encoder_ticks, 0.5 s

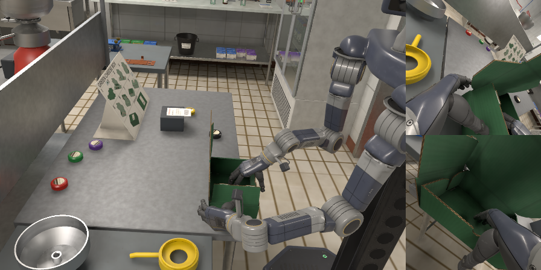R joints -62 3 22 101 -22 -72 34, 406 1 17, 1 1 -100, 99 10 1, 96, tips 15 -12 123, 21 106 124, 4 106 126, -13 107 122, -28 103 103. L joints 21 22 4 71 63 -88 10, 514 161 96, -17 -94 -29, -94 7 32, 96, tips 16 12 123, 21 -106 124, 4 -106 125, -12 -107 122, -28 -104 102. Torso joints 610. Base. Camera 588 967 840, 0 -85 -53, -100 -3 6
1342,2083,2303,3199,1802,1225,2439,96,15,-12,123,21,106,124,4,106,126,-13,107,122,-28,103,103,2284,2296,2099,2856,2765,1048,2156,96,16,12,123,21,-106,124,4,-106,125,-12,-107,122,-28,-104,102,610,0,0,2048

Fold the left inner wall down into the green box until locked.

1354,2098,2314,3174,1833,1212,2408,96,15,-13,124,21,106,124,7,111,126,-13,106,122,-28,105,103,2275,2388,2070,2689,2808,964,2103,96,16,11,124,22,-106,124,4,-106,125,-13,-107,122,-28,-104,102,608,0,0,2048
